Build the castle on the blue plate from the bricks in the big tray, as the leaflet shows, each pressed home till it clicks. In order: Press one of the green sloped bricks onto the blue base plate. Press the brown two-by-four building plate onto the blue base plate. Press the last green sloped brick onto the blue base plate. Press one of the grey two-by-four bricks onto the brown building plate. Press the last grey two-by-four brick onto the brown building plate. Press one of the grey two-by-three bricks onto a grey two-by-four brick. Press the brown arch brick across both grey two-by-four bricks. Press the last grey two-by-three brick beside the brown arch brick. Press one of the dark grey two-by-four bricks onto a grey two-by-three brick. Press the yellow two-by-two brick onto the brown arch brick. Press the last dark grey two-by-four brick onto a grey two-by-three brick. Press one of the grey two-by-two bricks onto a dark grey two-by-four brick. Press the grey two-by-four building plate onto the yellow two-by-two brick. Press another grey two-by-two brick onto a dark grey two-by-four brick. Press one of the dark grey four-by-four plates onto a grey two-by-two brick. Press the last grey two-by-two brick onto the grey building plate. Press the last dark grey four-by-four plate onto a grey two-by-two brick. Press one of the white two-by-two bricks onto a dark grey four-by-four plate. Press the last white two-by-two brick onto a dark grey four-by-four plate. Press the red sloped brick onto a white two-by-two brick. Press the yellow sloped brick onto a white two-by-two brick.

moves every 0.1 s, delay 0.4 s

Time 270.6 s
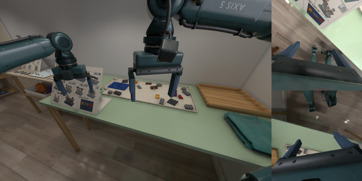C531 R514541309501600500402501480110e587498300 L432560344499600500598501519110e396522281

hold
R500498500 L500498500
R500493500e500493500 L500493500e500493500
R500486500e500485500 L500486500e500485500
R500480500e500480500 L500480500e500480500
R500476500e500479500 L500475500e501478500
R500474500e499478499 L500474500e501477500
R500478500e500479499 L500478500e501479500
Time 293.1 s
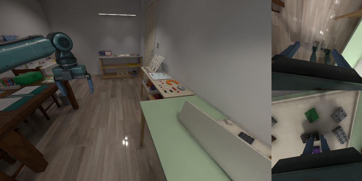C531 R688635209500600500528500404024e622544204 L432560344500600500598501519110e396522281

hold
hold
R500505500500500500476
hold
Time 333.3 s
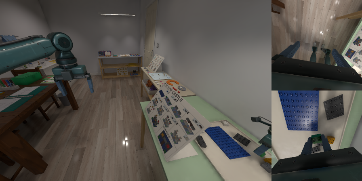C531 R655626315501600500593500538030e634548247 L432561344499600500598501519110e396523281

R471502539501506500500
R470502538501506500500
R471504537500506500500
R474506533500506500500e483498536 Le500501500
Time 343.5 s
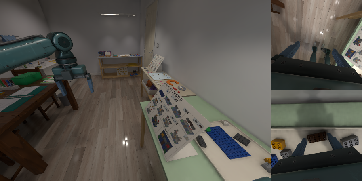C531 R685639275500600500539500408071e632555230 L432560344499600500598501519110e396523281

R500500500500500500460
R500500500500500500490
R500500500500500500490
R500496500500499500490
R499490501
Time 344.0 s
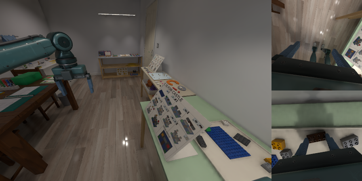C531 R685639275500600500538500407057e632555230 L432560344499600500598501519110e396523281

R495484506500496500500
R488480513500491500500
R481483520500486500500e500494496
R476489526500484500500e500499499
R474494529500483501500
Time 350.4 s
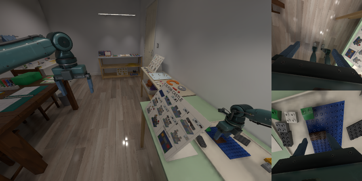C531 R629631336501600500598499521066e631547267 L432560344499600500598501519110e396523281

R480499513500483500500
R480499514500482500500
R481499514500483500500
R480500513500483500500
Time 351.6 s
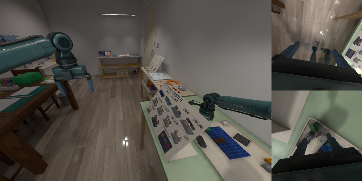C531 R603628353501600500553500585066e623545285 L432560344499600500598501519110e396523281

R500505500
R500502500
hold
hold
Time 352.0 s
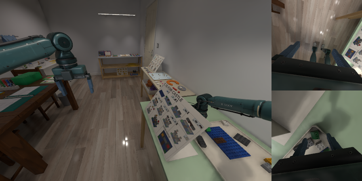C531 R598632357501600500540500592066e619546291 L432560344499600500598501519110e396523281

hold
R500500500500500500460
R500500500500500500460
R500500500500500500460
R500500500500500500461
hold
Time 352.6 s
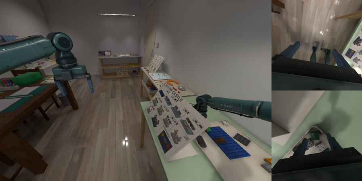C531 R598633357501600500540500592066e619547291 L432560344499600500598501519110e396523281

hold
hold
hold
R500504500
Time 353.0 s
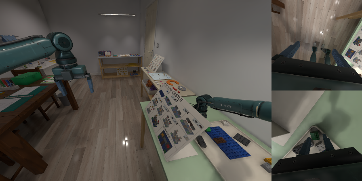C531 R598633357501600500540500592036e619547291 L432560344499600500598501519110e396523281

R501510500
R501510500500499501500
hold
hold
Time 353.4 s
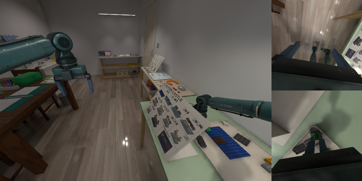C531 R598633357501600500540500592015e619547292 L432560344499600500598501519110e396523281

R500500500
R500501500
hold
hold
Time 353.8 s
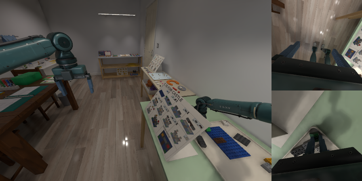C531 R598636357500600500539500592015e618548292 L432560344499600500598501519110e396523281

R500500500500500500485
hold
hold
hold
R500499500
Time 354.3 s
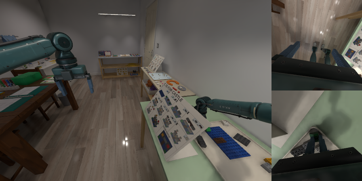C531 R598636357500600500539500592015e618548292 L432560344499600500598501519110e396523281

R500493500
R500485500500501500500
R501474499500504500500
R501467497500508500500
R503471495500513500500
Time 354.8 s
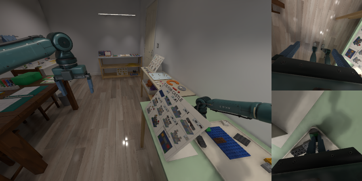C531 R598636357500600500539500592009e618548292 L432560344499600500598501519110e396523281

R505478493500517500500
R507485490499518500500
R508490489499518500500
R508494489500518500500
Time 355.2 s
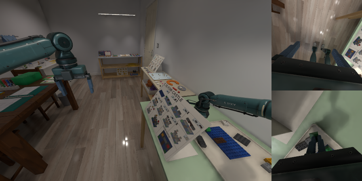C531 R598625356500600500545500589009e621545289 L432560344499600500598501519110e396523281

R507496489500518500500
R508498489500518500500
R508499489500518500500
R508500488500518500500
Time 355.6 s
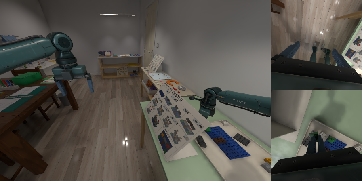C531 R602618352500600500570500572009e625544281 L432560344499600500598501519110e396523281

R508501488500518500500
R507502489500518501500
R507503489500518501500
R508503489500518500500
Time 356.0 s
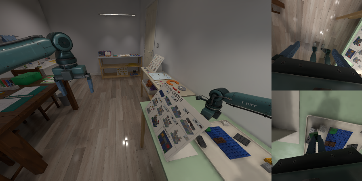C531 R605617347500600500585500553009e627544277 L432560344499600500598501519110e396523281

R508503489500518500500
R508503489500518500500
R508503489499518500500
R508503489499518500500
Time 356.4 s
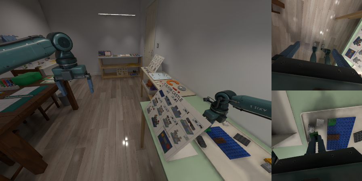C531 R608617342500600500596500526009e629545272 L432560344499600500598501519110e396523281

R508503488500518500500
R508503488500518500500
R507503489500518500500
R507503489500518500500
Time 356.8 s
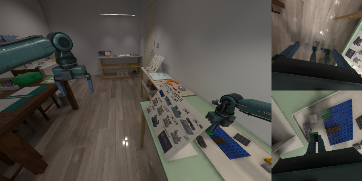C531 R612619337500600500600500498009e631546267 L432560344499600500598501519110e396523281

R508502489500518500500e501504487
R508502489500518500500e501505487
R508503489500518500500e501503487
R508503489500518500500e501502488
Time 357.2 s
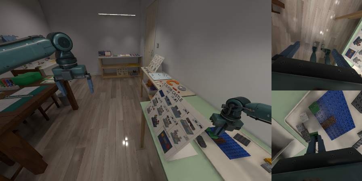C531 R615620332500600500596500470009e632546261 L432560344499600500598501519110e396523281

R508503489500518500500e501503488
R508503489500518500500
R508504488500517500500
R508504488500518500500
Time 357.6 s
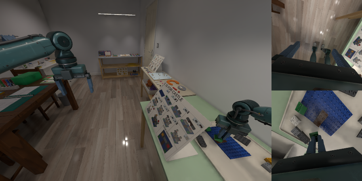C531 R619621327500600500583500445009e633547256 L432560344499600500598501519110e396522281

R508503489500518500500
R508504489500518500500
R507505489500518500500
R508506489500518500500
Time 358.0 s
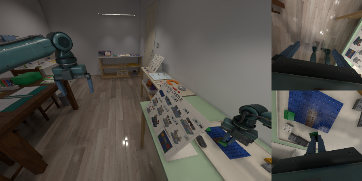C531 R623623321500600500562500422009e634548249 L432560344499600500598501519110e396523281

R508506489500517500500e499505491
R507509490500517500500
R506511492500515500500
R504512495500509500500
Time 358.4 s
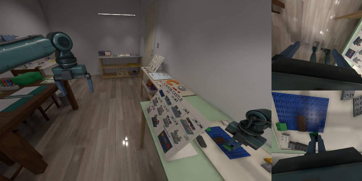C531 R626624317500600500541500409009e634548245 L432560344499600500598501519110e396523281

R501509498
R500506500
hold
hold
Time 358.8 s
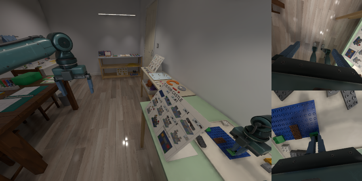C531 R629629313500600500516500401009e634550241 L432561344499600500598501519110e396523281

hold
hold
hold
hold
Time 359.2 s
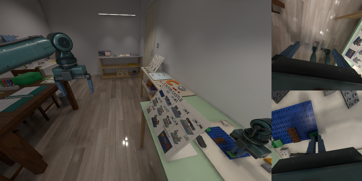C531 R630631312500600500514500401009e634550242 L432561344499600500598501519110e396523281

R499504500499501501500
R499507500498501502500
R500506500
R500504499
R500502499
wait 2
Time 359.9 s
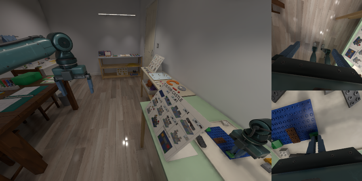C531 R629633313499600499513499401009e634550244 L432561344499600500598501519110e396523281

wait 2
R501502499
R502501498
R501501499
R500502500
R499504500
R500507500
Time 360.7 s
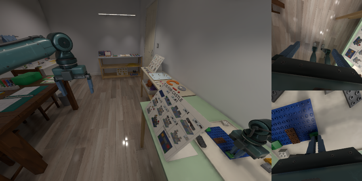C531 R630634313499600499513499401009e634549244 L432561344499600500598501519110e396523281

R500509500
R500508500
R500509500
R500508500
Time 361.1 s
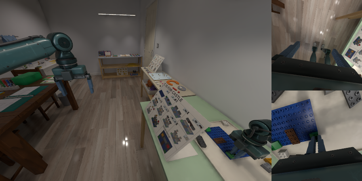C531 R630634312499600499513499401009e634549244 L432561344499600500598501519110e396523281

R500504500
R500501499
R500500500
hold
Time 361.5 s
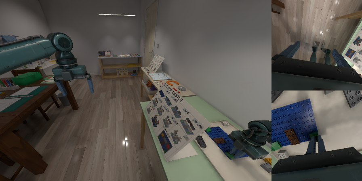C531 R630635313499600499513499401009e634549245 L432561345500600500598500519110e396523281

hold
hold
R500500500500501500537
hold
hold
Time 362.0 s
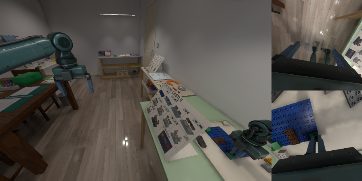C531 R630635312499600499513499401009e634549244 L432561344499600500598501519110e396523281

hold
hold
hold
R500499500
R500495500
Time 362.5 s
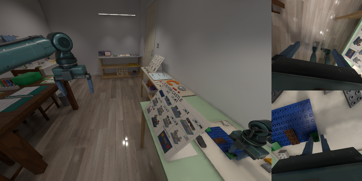C531 R630635312499600499512499401030e634549244 L432561344499600500598501519110e396523281

R500490500
R500491500
R500495500
hold
